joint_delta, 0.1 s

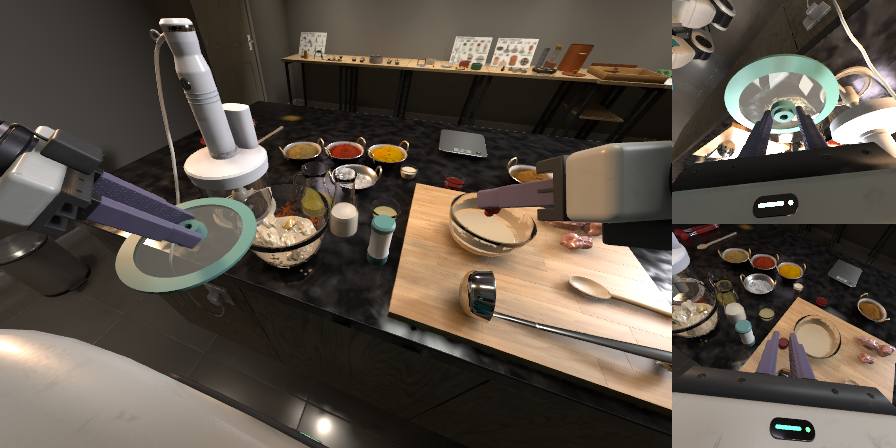R joints 97 47 -63 135 -107 88 63, 445 -93 223, 68 31 -67, 42 -91 1, 18. L joints 104 112 -68 140 117 -84 -2, 297 327 163, 44 -31 -84, 57 82 0, 45. Torso joints 353. Base. Head 20 44. Camera 147 28 406, 68 25 -69, 34 -94 0

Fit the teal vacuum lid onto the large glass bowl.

R500501500500500499499482 L471399514510460530594490 B500500500
